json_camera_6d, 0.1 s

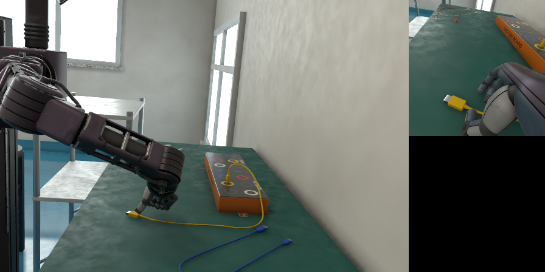R -140 172 865, -53 77 35, 37 -15 92, 16, tips 14 19 90, 14 59 92, 5 36 63, -8 34 55, -18 33 50. Base. Camera 376, 9 -98 -20
{"arm": {"position": [-0.140, 0.172, 0.865], "rotation": [-0.759, -0.618, 0.205, 0.372, -0.154, 0.915], "gripper": 0.016, "thumb": [0.014, 0.019, 0.090], "index": [0.014, 0.059, 0.092], "middle": [0.005, 0.036, 0.063], "ring": [-0.008, 0.034, 0.055], "little": [-0.018, 0.033, 0.050]}, "base": [0.000, 0.000, 0.000]}

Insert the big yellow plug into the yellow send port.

{"arm": {"position": [-0.148, 0.176, 0.869], "rotation": [-0.754, -0.624, 0.205, 0.372, -0.149, 0.916], "gripper": 0.016, "thumb": [0.014, 0.019, 0.090], "index": [0.014, 0.059, 0.091], "middle": [0.005, 0.036, 0.063], "ring": [-0.008, 0.034, 0.055], "little": [-0.018, 0.032, 0.049]}, "base": [0.000, 0.000, 0.000]}
